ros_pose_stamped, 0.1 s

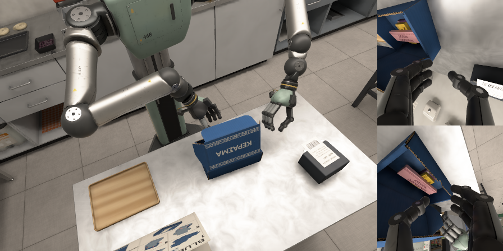R 441 24 141, 34 39 -85, -78 62 -3, 42, tips 0 -31 145, 23 29 146, 0 29 146, -23 29 146. L 590 214 131, 38 -60 -70, 49 78 -39, 31, tips 0 25 145, 23 -24 147, 0 -24 147, -23 -24 147. Base. Camera 896 -281 867, -56 24 -80, 52 85 -11
right_pose: {position: {x: 0.4411, y: 0.0239, z: 0.1412}, orientation: {x: -0.422, y: 0.865, z: 0.106, w: 0.250}}
right_gripper: {position: 0.0419}
right_thumb: {thumb_x: 0.0000, thumb_y: -0.0305, thumb_z: 0.1448}
right_index: {index_x: 0.0230, index_y: 0.0292, index_z: 0.1462}
right_middle: {middle_x: 0.0000, middle_y: 0.0291, middle_z: 0.1461}
right_ring: {ring_x: -0.0230, ring_y: 0.0287, ring_z: 0.1465}
left_pose: {position: {x: 0.5903, y: 0.2138, z: 0.1314}, orientation: {x: 0.190, y: 0.903, z: -0.275, w: 0.269}}
left_gripper: {position: 0.0309}
left_thumb: {thumb_x: 0.0000, thumb_y: 0.0250, thumb_z: 0.1450}
left_index: {index_x: 0.0230, index_y: -0.0238, index_z: 0.1466}
left_middle: {middle_x: 0.0000, middle_y: -0.0236, middle_z: 0.1467}
left_ring: {ring_x: -0.0230, ring_y: -0.0237, ring_z: 0.1465}
base: {forward: 0.0000, left: 0.0000, turn_left: 0.000}

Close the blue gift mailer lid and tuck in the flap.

right_pose: {position: {x: 0.4359, y: -0.0032, z: 0.1437}, orientation: {x: -0.353, y: 0.890, z: 0.117, w: 0.263}}
right_gripper: {position: 0.0430}
right_thumb: {thumb_x: 0.0000, thumb_y: -0.0314, thumb_z: 0.1455}
right_index: {index_x: 0.0230, index_y: 0.0297, index_z: 0.1462}
right_middle: {middle_x: 0.0000, middle_y: 0.0297, middle_z: 0.1462}
right_ring: {ring_x: -0.0230, ring_y: 0.0292, ring_z: 0.1465}
left_pose: {position: {x: 0.5414, y: 0.2238, z: 0.1410}, orientation: {x: 0.236, y: 0.878, z: -0.260, w: 0.326}}
left_gripper: {position: 0.0349}
left_thumb: {thumb_x: 0.0000, thumb_y: 0.0279, thumb_z: 0.1450}
left_index: {index_x: 0.0230, index_y: -0.0248, index_z: 0.1465}
left_middle: {middle_x: 0.0000, middle_y: -0.0246, middle_z: 0.1467}
left_ring: {ring_x: -0.0230, ring_y: -0.0247, ring_z: 0.1465}
base: {forward: 0.0000, left: 0.0001, turn_left: 0.000}
